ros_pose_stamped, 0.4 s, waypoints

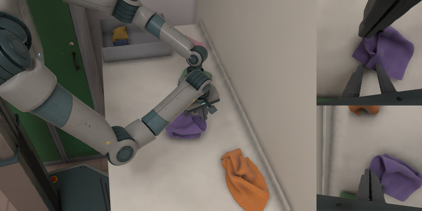R 667 -130 84, 24 17 -96, -97 4 -24, 3. L 647 -44 36, -13 -21 -97, -96 -23 18, 35. Base. Camera 258 -855 1029, 20 65 -73, 95 -30 -1
right_pose: {position: {x: 0.6674, y: -0.1298, z: 0.0839}, orientation: {x: -0.694, y: 0.705, z: -0.025, w: 0.147}}
right_gripper: {position: 0.0027}
left_pose: {position: {x: 0.6467, y: -0.0440, z: 0.0362}, orientation: {x: 0.784, y: -0.608, z: 0.015, w: 0.125}}
left_gripper: {position: 0.0350}
base: {forward: 0.0000, left: 0.0000, turn_left: 0.000}

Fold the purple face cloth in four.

right_pose: {position: {x: 0.6672, y: -0.1295, z: 0.0841}, orientation: {x: -0.694, y: 0.705, z: -0.025, w: 0.147}}
right_gripper: {position: 0.0000}
left_pose: {position: {x: 0.6471, y: -0.0443, z: 0.0329}, orientation: {x: 0.783, y: -0.608, z: 0.013, w: 0.131}}
base: {forward: 0.0000, left: -0.0001, turn_left: 0.000}
